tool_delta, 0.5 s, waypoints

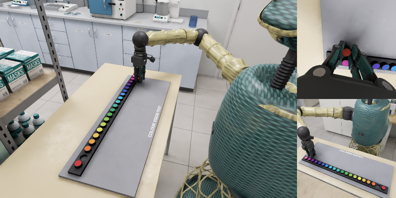R -29 575 976, -1 100 0, -39 0 -92, 22. Camera 1486, 3 60 80, 100 -4 0

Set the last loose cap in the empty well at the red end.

R505571466501500508478
